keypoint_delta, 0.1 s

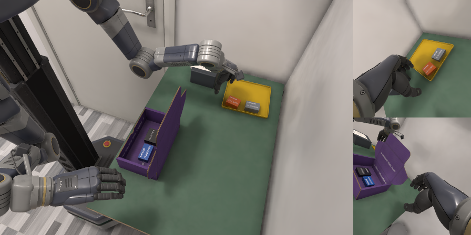R -160 595 213, 40 91 12, 87 -42 26, 54, tips 15 12 125, 21 81 125, 4 81 125, -13 82 122, -28 84 109. L 197 670 641, 0 100 0, -70 0 -71, 68, tips 15 -5 124, 21 -88 125, 4 -88 125, -13 -88 122, -27 -90 109. Base. Camera 1605, 2 81 59, 100 -2 0

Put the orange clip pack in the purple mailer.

R500500500504498501496502499t500500500i500501500m500500500r500500500l500500500 L551502502513500485489499515t500500500i500500500m500500500r500500500l500500500 B500500500
